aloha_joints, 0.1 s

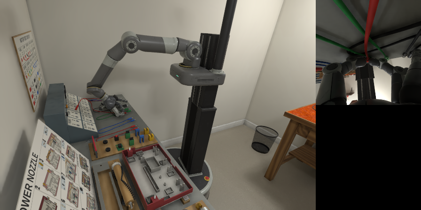R joints -2 80 -16 70 -17 89 62, 492 -90 11, -69 -4 -73, -11 -98 16, 5, tips 0 -17 157, 30 120 161, 0 11 160, -30 118 163. Torso joints 919. Base. Camera 566 1036 609, -26 -87 -43, -96 26 6
[-0.043, 1.388, -0.271, 1.224, -0.305, 1.558, 1.074, 0.03, 0.000, -0.017, 0.157, 0.030, 0.120, 0.161, 0.000, 0.011, 0.160, -0.030, 0.118, 0.163, 0.919, 0.000, 0.000, 0.000]

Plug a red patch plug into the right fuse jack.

[-0.045, 1.364, -0.273, 1.245, -0.308, 1.565, 1.067, 0.00, 0.000, -0.015, 0.156, 0.030, 0.112, 0.167, 0.000, 0.006, 0.157, -0.030, 0.110, 0.169, 0.919, 0.000, 0.000, 0.001]
